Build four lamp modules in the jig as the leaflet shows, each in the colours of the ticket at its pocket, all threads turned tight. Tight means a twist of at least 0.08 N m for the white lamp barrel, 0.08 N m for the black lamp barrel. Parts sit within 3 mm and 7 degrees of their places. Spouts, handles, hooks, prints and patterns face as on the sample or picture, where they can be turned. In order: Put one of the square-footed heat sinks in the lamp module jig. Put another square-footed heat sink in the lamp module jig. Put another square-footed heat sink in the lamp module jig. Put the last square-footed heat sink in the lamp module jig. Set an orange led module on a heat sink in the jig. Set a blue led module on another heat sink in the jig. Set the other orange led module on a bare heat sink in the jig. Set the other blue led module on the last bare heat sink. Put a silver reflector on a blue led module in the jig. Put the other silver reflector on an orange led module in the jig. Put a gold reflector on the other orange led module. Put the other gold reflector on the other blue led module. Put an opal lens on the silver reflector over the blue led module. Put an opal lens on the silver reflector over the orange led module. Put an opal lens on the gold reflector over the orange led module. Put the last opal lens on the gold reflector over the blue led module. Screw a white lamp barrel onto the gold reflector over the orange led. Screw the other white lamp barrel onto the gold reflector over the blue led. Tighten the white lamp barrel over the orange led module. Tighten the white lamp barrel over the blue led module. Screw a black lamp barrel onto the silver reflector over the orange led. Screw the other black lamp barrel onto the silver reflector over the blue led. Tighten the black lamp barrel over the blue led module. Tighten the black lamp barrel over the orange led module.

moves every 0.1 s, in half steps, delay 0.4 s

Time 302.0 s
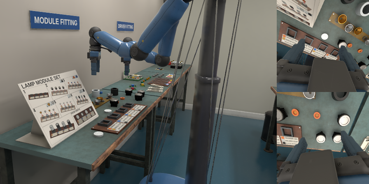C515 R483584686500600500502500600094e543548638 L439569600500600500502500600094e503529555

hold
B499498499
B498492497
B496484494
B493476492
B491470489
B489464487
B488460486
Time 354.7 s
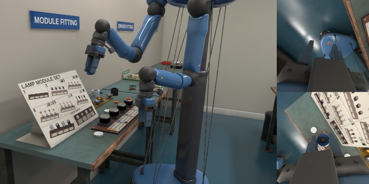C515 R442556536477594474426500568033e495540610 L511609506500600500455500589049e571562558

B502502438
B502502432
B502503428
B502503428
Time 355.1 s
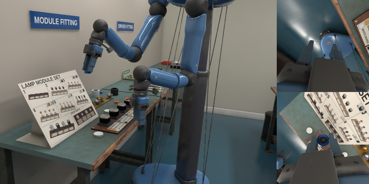C515 R435556548474594477433500575033e495540618 L501609511500600500464500593049e564562557

B502503430
B501503434
B501502442
B501502452
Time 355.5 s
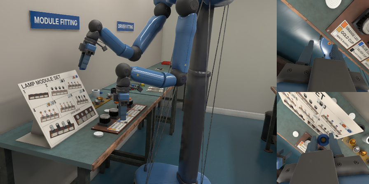C515 R423556577470594483450500587033e496540632 L479609527500600500484500599049e550562559

B501501464
R501498498 B501501477
B501500490
hold
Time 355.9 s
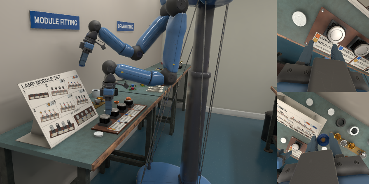C515 R418556605467594489468500595033e500540644 L463609545500600500504500600049e540562562

hold
hold
hold
hold
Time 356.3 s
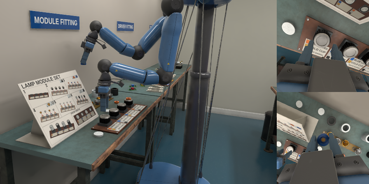C515 R417556614467594490474500596033e501540647 L459609551500600500510500600049e537562563

R507508495500498500500
R520520486500496500500
R538538474500494500500
R553552464500490500500
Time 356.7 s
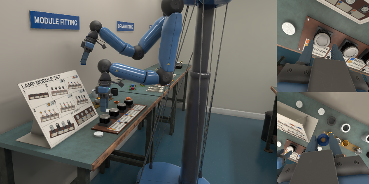C515 R417556613467594491474500596033e501540647 L459609551500600500509500600049e537562563

R562560457500486500500
R566566455500484500500
R566568455500482500500
R566568455500482500500
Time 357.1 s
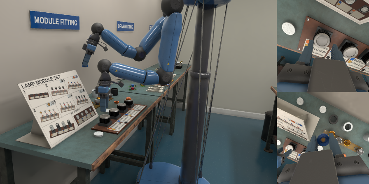C515 R423562609467594489470500595033e508545647 L459609551500600500509500600049e537562563

R566568455498484499500
R566566455498484499500
R566566455500482500500
R567568453500482500500
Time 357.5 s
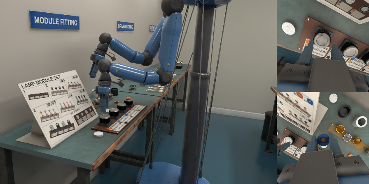C515 R437577599468594486458500591033e520551648 L459609551500600500509500600049e537562563

R568568454500484500500
R565564457500484500500
R557556461498484499500
R546546469498488499500
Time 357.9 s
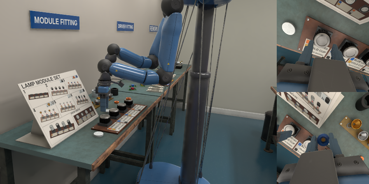C515 R452592589471594482447500585033e530556649 L459609551500600500509500600049e537562563

R531532479499492502500
R520520486500494500500
R510508494
hold
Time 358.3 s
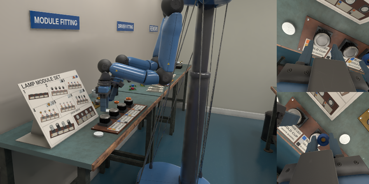C515 R465605580473594478437500578033e536557650 L459609551500600500509500600049e537562563

hold
hold
R501510498
R503522499
